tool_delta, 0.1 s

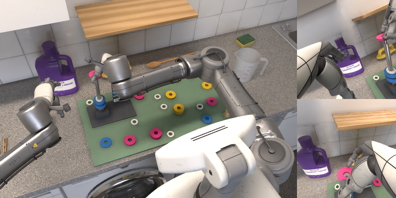R -189 772 762, -56 82 11, 19 0 98, 23, tips 15 22 122, 17 75 124, 7 48 67, -11 46 60. L -311 809 660, 13 91 40, 34 34 -88, 104, tips 9 10 133, 25 -112 135, 6 -113 135, -11 -113 131. Camera 1054, 2 77 64, 100 -3 0

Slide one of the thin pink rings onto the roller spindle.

R498501506495499497485t500507498i501493497m500500500r500499500 L499500500m500500500
